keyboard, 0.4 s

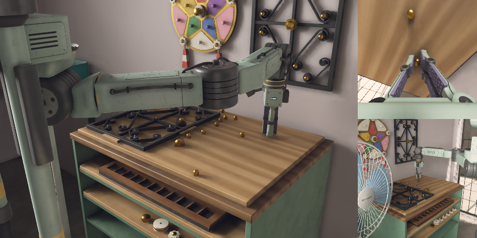R 287 438 1029, 0 100 0, 20 0 98, 14. Base. Camera 477, -1 36 93, 100 2 0

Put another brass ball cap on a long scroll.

> d1 r29 i1 q11 l3 x5
